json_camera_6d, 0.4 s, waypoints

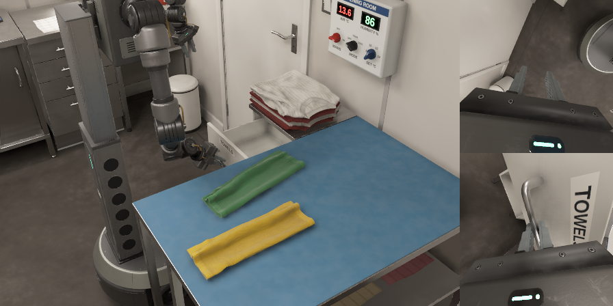R -37 38 2126, 69 28 67, 52 -83 -19, 12. L -193 -494 2405, 27 71 65, -63 64 -44, 38. Base. Camera 1959, -4 -81 -58
{"right": {"position": [-0.037, 0.038, 2.126], "rotation": [-0.508, -0.478, 0.717, 0.518, -0.834, -0.189], "gripper": 0.012}, "left": {"position": [-0.193, -0.494, 2.405], "rotation": [0.730, 0.287, -0.620, -0.627, 0.643, -0.440], "gripper": 0.038}, "base": [0.000, 0.000, 0.000]}

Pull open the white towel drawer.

{"right": {"position": [-0.047, 0.042, 2.122], "rotation": [-0.507, -0.481, 0.715, 0.520, -0.832, -0.191], "gripper": 0.000}, "left": {"position": [-0.193, -0.494, 2.405], "rotation": [0.730, 0.287, -0.620, -0.627, 0.643, -0.439], "gripper": 0.038}, "base": [0.000, 0.000, 0.000]}
